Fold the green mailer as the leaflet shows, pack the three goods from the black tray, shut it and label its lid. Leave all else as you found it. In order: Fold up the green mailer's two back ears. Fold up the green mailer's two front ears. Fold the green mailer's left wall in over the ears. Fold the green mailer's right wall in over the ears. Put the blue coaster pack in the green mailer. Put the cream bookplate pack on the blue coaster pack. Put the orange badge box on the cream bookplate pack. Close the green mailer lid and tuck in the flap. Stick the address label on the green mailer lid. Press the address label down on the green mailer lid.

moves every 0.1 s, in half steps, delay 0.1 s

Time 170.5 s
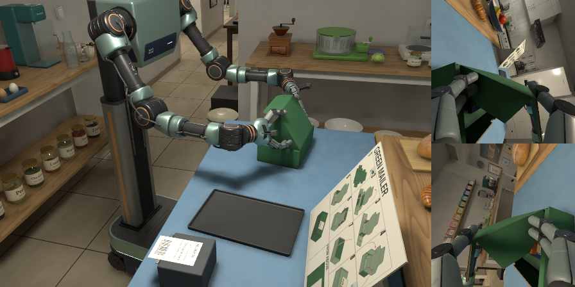C529 R556647541582513555513590459087t500448645i512551647m488552646e440632549 L578647587507514401459410484087t500552645i512450647m488447646e501633675

R469518499443508459500 L482520527502490431500
R468512497445516471500 L488496528515484436500
R479504498469512486500m500500501 L502454522524490454500
R493498501491504495500m500501500 L514424507531504476500t500499500
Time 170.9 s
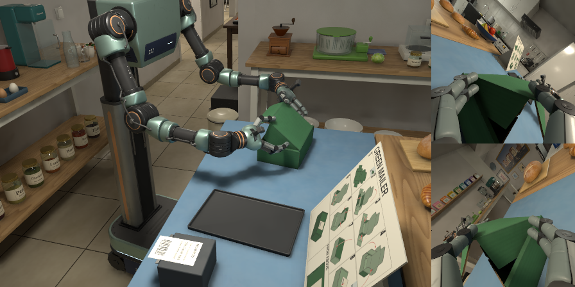C529 R550650541588510547530564430086t500447645i512551647m488550646e431638552 L576649592518513403425438478086t500553645i512450647m488449646e492638680

Rt500501500 L515426497537524494500m500499500
R503492499493504496500 L506442485544536507500
R503470499475510487500 L493456469545540512500
R498456508462510478500 L477480445539538511500
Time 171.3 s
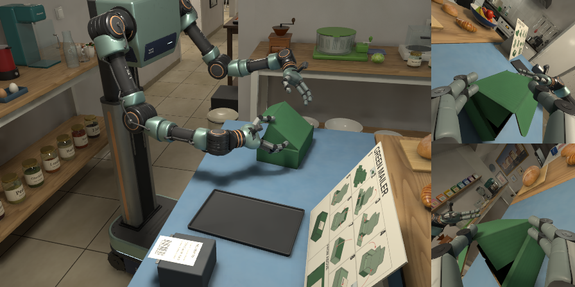C529 R551649540589510544530560426087t500447645i512551647m488551646e429638553 L578636590502539408419447476086t500552645i512450647m488449646e503632677

R494460524454498476500t500501501 L460510421531530510500
R492468537449486478500 L451534404524522506500
R493474544448480479500 L448548401518516505500
R492476545449476480500 L460542421511512501500
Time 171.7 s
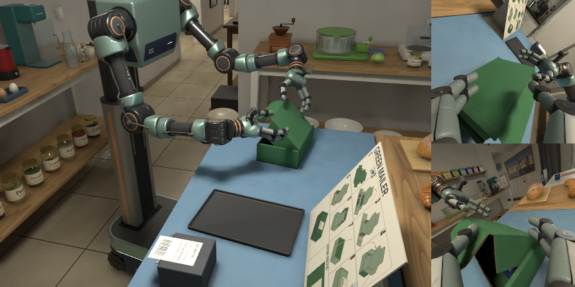C529 R550642546589510544540525412086t500448646i512551647m488551646e427640557 L569640573481556419418446481086t500552645i512450647m488449646e510620659

R492478545451476481500t500500499 L479520462504504500500
R493476548449476480500
R492476550449478480500 L497500505m500501500
R493474548449478480500t500499500 L497500505500500500500
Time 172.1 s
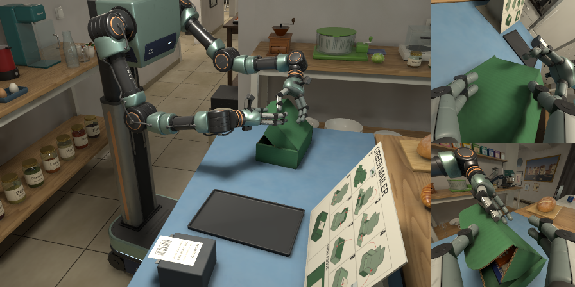C529 R548638555583516554555487418085t500449645i512551647m488551646e429640559 L566644565478559422418446482086t500552645i512450647m488448646e509616651

R492476545450478483500 L498500504
R494480537460482486500 Lm500501501
R496490521480490492500
hold
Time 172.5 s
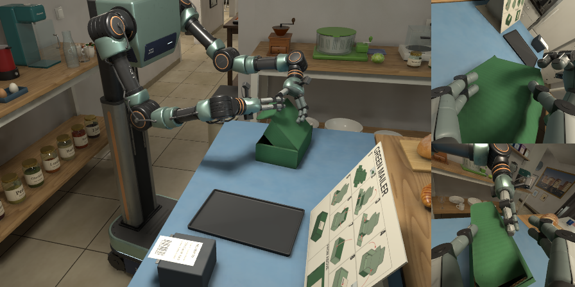C529 R547634564578524558562456435086t500448645i512551647m488551646e432640563 L566644566478559422418446482085t500552645i512450647m488449646e509616651

hold
hold
Lm500499500
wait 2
R497496501
hold
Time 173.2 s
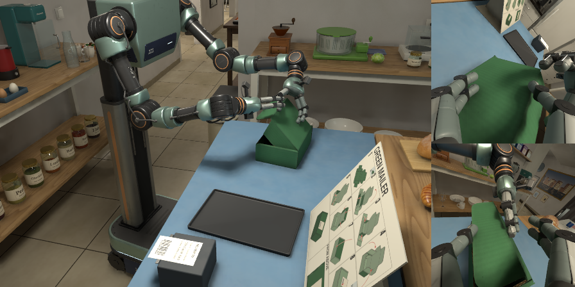C529 R547634564577524559562456436086t500448645i512551647m488551646e432640563 L566644566478559422418446482085t500552645i512450647m488450647e509616651

hold
hold
R500484500 L495494502m500498499
R501476498 L492492503
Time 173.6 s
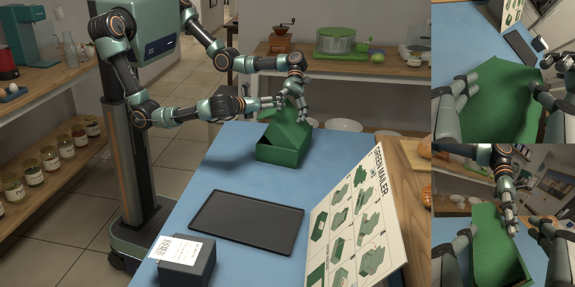C529 R547634564577524559562456436086t500448645i512551647m488551646e432640563 L566644566478559422418446482085t500552645i512450647m488450647e509616651

R509492496 L492494503
R513518493 L491498504
R509536496 L494500503m500501500
R503544499 L494502503
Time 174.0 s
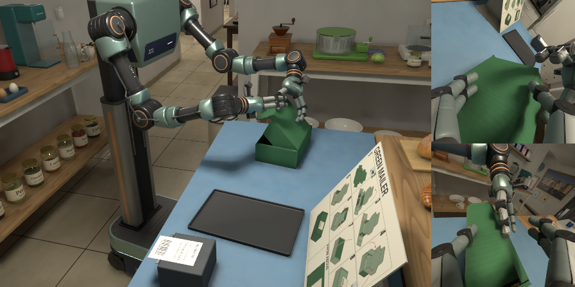C529 R549634562577524559563456436086t500448645i512551647m488551646e434639562 L564643566478559422418446482086t500552645i512450647m488447646e508617651

R503546499 L491504504
R505546498 L491506504m500501501
R512540495 L491506504m500502501
R514536494 L491508504
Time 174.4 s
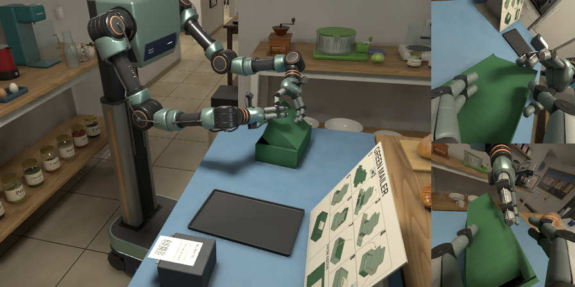C529 R550644562577524559563456436087t500447645i512551647m488551646e434639563 L563645566478559422417446482086t500552645i512450647m488447646e507618651

R515528492t500501500 L491508504
R514524494 L491510504m500503500
R511520497 L491512504
R505520498t500503500 L488514505m500503500
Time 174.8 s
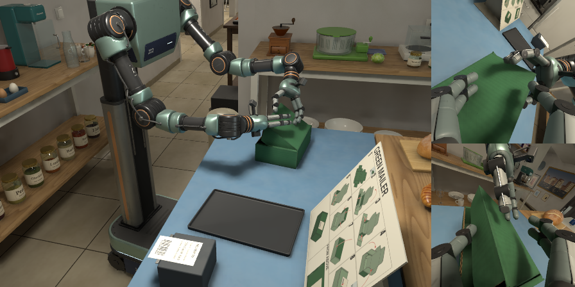C529 R553650560577524559563456436089t500445645i512551647m488551646e437638561 L562646567479559422417447483086t500552645i512450647m488448647e506620652

R500520500t500504500 L488514505
R496520503t500505501 L488516505m500503501
R496510503t500506501 Lm500504501
Rt500506501
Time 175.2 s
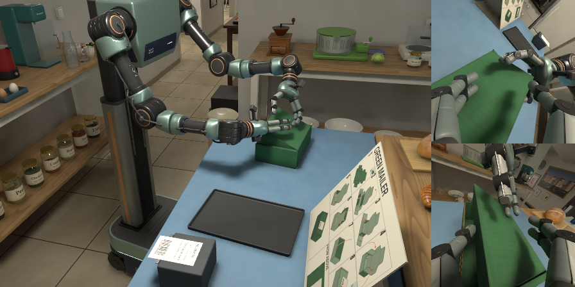C529 R553655561577524559563456436089t500445645i512551647m488551646e437638561 L561648568479559422417447483086t500552645i512450647m488448646e505622653

Rt500506501 L492506503
Rt500507501
R497494501
R482494509500500500500t500507500 L488508505502498505500m500504500
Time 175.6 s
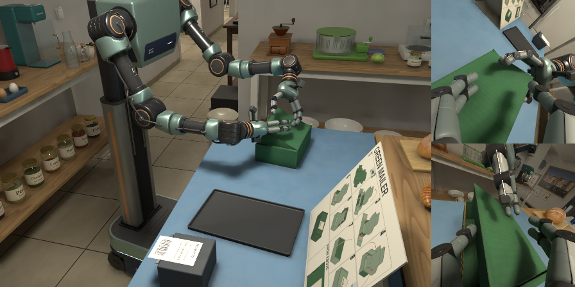C529 R553655561577524559563456436087t500447646i512551647m488551646e437638562 L561648568479559422417448483086t500552645i512450647m488448647e504622653

R464492513 L486512506
R452484509 L483518507m500503500
R449476498 L486526506
R454470480t500503500 L489530503m500498501
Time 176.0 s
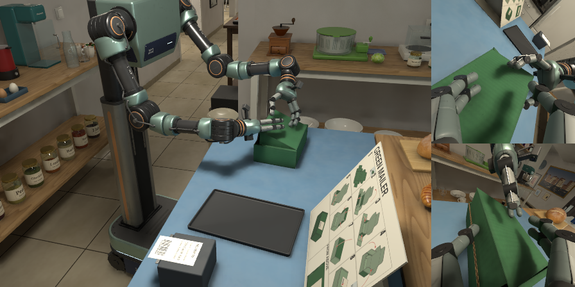C529 R546653562577524559563456436083t500451646i512551647m488551646e431641563 L560650569479559422417447482083t500552645i512450647m488454646e503624653

R463470472500498500500t500497500 L492526503m500496501
R478480477t500496500 L495522502m500495501
Rt500496500 L497518501m500494500
L497514501m500493500
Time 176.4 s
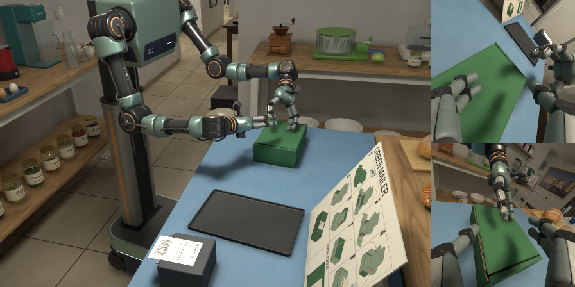C529 R539649557577525559563456436084t500450646i512551647m488551646e424642559 L559655569479559422418446482083t500552645i512450647m488454647e502625654

L497504501
Rt500499500 L497480501m500491500
R499498502 L497456501m500490500
L500456500m500494499
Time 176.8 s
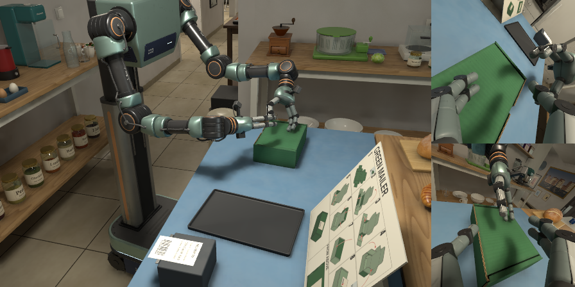C529 R540649557577525559563456436086t500448646i512551647m488551646e424642559 L559653569479559422418446481086t500552645i512450647m488449647e502625654

L497478501m500501500
Lm500503500
hold
Lm500502500
